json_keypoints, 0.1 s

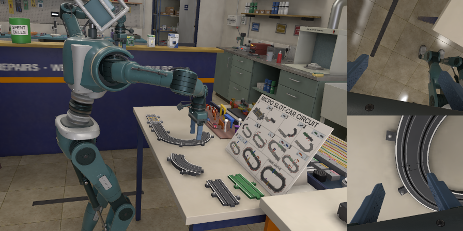R 413 -309 48, 0 0 -100, 22 98 0, 67. L 326 446 320, 0 0 -100, 0 -100 0, 110. Base. Camera -359 -1364 581, 49 81 -33, 86 -50 6
{"right": {"points": [413.5, -309.0, 168.1, 403.7, -351.4, 48.1, 422.4, -266.3, 48.1]}, "left": {"points": [326.3, 445.7, 439.6, 326.5, 380.6, 319.6, 326.3, 510.6, 319.6]}, "base": [0.0, 0.0, 0.000]}

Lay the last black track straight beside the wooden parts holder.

{"right": {"points": [400.5, -341.8, 178.0, 380.1, -390.3, 58.0, 419.9, -293.0, 58.0]}, "left": {"points": [326.2, 445.4, 439.6, 326.5, 380.4, 319.7, 326.2, 510.4, 319.6]}, "base": [-0.1, -0.1, 0.000]}
